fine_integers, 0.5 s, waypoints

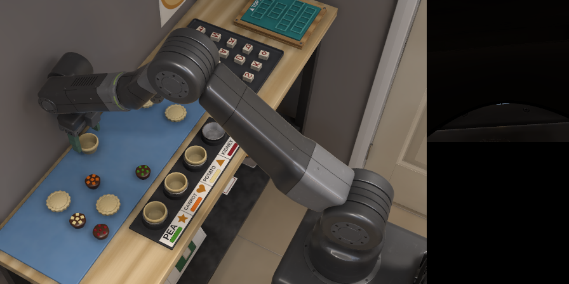R 727 6 55, 3 0 -100, -1 -100 0, 66. Base. Camera 13 663 1226, 29 -54 -79, -88 -48 0
72733,564,5473,-31397,98,-496,6576,0,0,0

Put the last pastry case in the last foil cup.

72577,625,4046,-31398,98,-483,4576,1,-1,0
